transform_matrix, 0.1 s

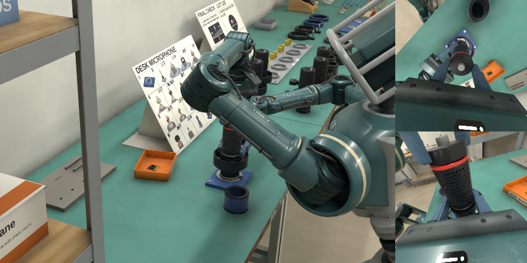R 405 75 97, -28 93 -25, 96 29 0, 53. L 405 77 194, 0 1 -100, 54 84 1, 52. Base. Camera -403 1163 795, 59 -68 -43, -75 -66 3
right matrix: -0.074 0.957 -0.279 0.405 0.238 0.289 0.927 0.075 0.968 0.002 -0.250 0.097; gripper: 0.053
left matrix: -0.844 0.536 -0.002 0.405 0.536 0.844 0.008 0.077 0.006 0.006 -1.000 0.194; gripper: 0.052
base: 0.000 0.000 0.000

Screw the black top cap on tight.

right matrix: -0.074 0.957 -0.279 0.405 0.240 0.289 0.927 0.074 0.968 0.002 -0.251 0.097; gripper: 0.044
left matrix: -0.486 0.874 -0.006 0.405 0.874 0.486 0.005 0.077 0.007 -0.003 -1.000 0.195; gripper: 0.042
